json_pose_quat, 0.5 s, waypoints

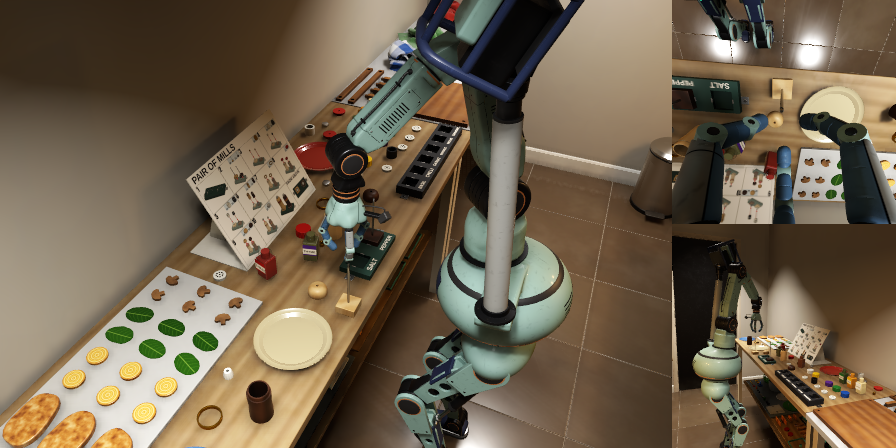R 267 227 206, 0 1 -100, 45 89 1, 42, tips 0 -29 146, 25 14 146, -26 15 146. Base. Camera -139 1150 1088, 33 -71 -63, -91 -42 -1
{"arm": {"position": [0.267, 0.227, 0.206], "rotation": [0.000, -0.231, -0.973, -0.004], "gripper": 0.042, "thumb": [0.000, -0.029, 0.146], "index": [0.025, 0.014, 0.146], "middle": [-0.026, 0.015, 0.146]}, "base": [0.000, 0.000, 0.000]}

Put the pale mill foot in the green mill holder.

{"arm": {"position": [0.267, 0.225, 0.206], "rotation": [0.001, -0.231, -0.973, -0.005], "gripper": 0.043, "index": [0.025, 0.014, 0.147]}, "base": [0.000, 0.026, 0.025]}
